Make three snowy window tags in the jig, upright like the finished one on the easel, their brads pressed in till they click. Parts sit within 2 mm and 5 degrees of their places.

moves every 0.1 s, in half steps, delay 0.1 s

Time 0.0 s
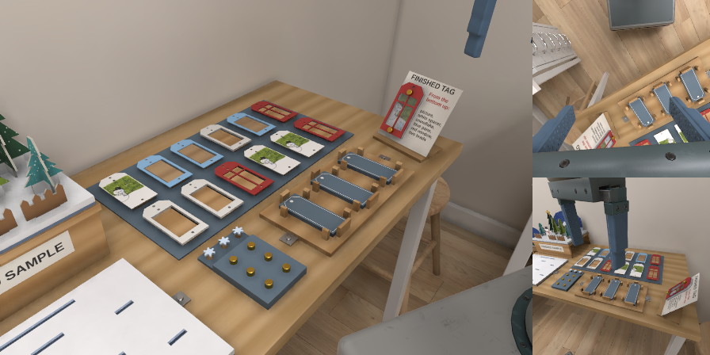C535 R583548399500600501408501462110e580452320

hold
B505500505
B518500518
B533501533
B542502543
B541502540
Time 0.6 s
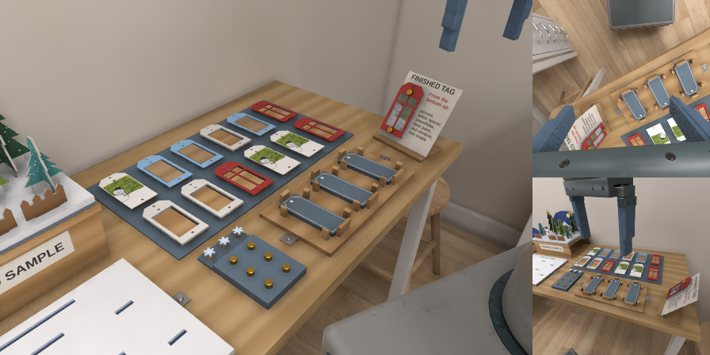C535 R574548407500600501410500456110e576452326

B529501526
hold
hold
hold
hold
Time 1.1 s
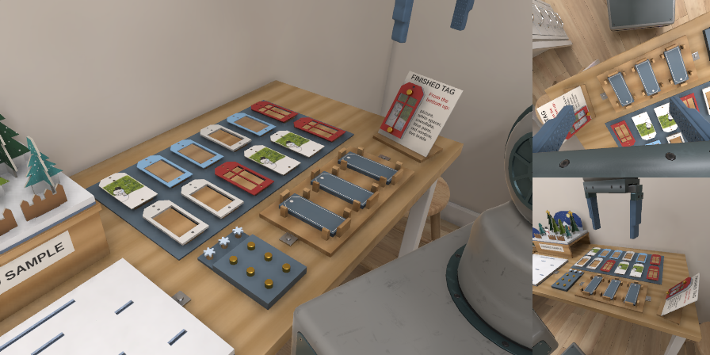C535 R562548415500600501413501451110e569452336

hold
hold
R490508509500498500460
R477520525500496500460
R460534540500494500460
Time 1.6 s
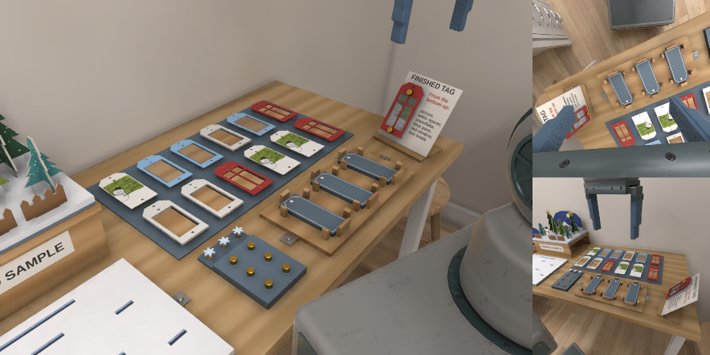C535 R561549416500600501413501450110e569452337

R449542550500492500500
R441548560500490500500
R437554565500488500460
R436556567500488500500
R434556566500490500500
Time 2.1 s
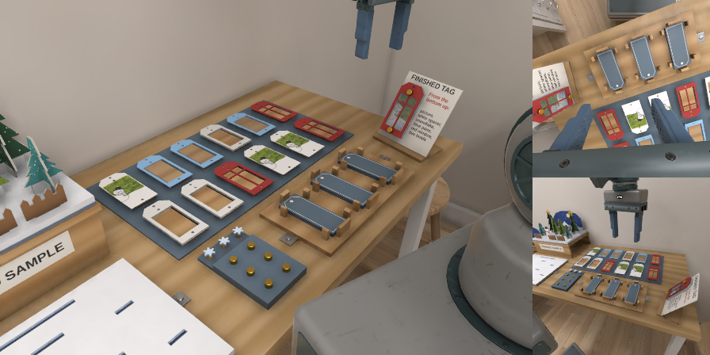C535 R547561431500600500418500443068e562456355

R435558564502490501500
R440564562502488501500
R447574554502488501500
R452582547500488500500
R460590540500488500500
